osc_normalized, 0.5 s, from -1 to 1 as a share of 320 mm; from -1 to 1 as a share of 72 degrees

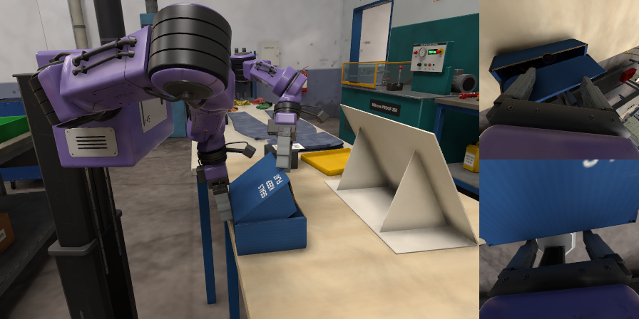R 309 -86 66, 16 3 -99, 15 -99 0, 88. L 455 -53 159, -9 -43 -90, -13 -89 44, 88. Base. Camera 397 -770 413, -7 95 -31, 100 6 -4

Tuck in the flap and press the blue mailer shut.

[0.000, 0.000, 0.000, 0.000, 0.000, 0.000, -0.88, 0.046, 0.007, -0.095, 0.000, 0.000, 0.000, -0.88, 0.000, 0.000, 0.000]
